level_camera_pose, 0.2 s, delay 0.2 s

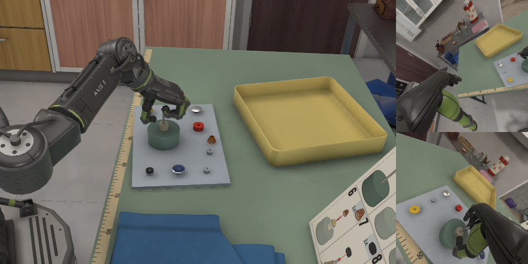R -55 609 875, 0 100 1, 93 0 38, 25, tips 16 19 106, 16 74 108, 6 44 78, -10 41 64, -21 39 58. L -242 354 1131, 0 100 0, -93 0 -36, 96, tips 15 12 123, 21 -106 124, 4 -106 125, -13 -107 122, -28 -104 102. Base. Camera 674, 2 59 81, 100 -4 0
R486652469500600501593500538025t500500500i500500500m500500500r500500500l500500500 L440588533500600500407500464096t500500500i500500500m500500500r500500500l500500500 B500500500

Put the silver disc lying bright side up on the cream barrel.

R490641476500600501592499538026m500500496r500500502l500500501 L439588533500600500407500464096
